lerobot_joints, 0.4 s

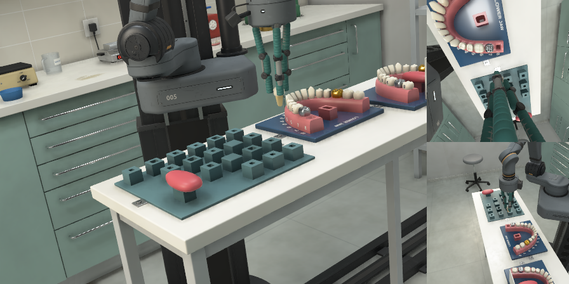R joints 23 -89 9 116 -18 66 -98, 322 200 96, 0 -2 -100, 55 84 -2, 23. Torso joints 754. Base. Camera 1458 -62 390, -94 9 -32, 14 98 -14
{"j1.pos": 22.6, "j2.pos": -88.8, "j3.pos": 9.1, "j4.pos": 116.0, "j5.pos": -18.3, "j6.pos": 65.5, "j7.pos": -98.0, "grip.pos": 18, "t1.pos": 753.6, "forward.pos": 0.0, "left.pos": 0.0, "turn_left.pos": 0.0}

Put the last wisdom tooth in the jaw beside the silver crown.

{"j1.pos": 14.5, "j2.pos": -87.0, "j3.pos": 15.3, "j4.pos": 109.0, "j5.pos": -18.3, "j6.pos": 65.7, "j7.pos": -104.7, "grip.pos": 14, "t1.pos": 753.6, "forward.pos": 0.0, "left.pos": 0.0, "turn_left.pos": 0.0}
